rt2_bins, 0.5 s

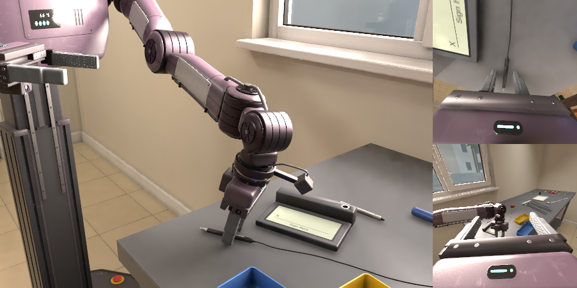R 472 -147 321, 77 63 -7, 63 -77 2, 110. L 618 44 16, -24 -9 -97, 36 -93 0, 36. Camera 1043 -434 439, -65 66 -37, 72 70 0

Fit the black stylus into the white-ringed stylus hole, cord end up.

0 128 128 128 128 128 128 0 128 128 128 128 128 128 255
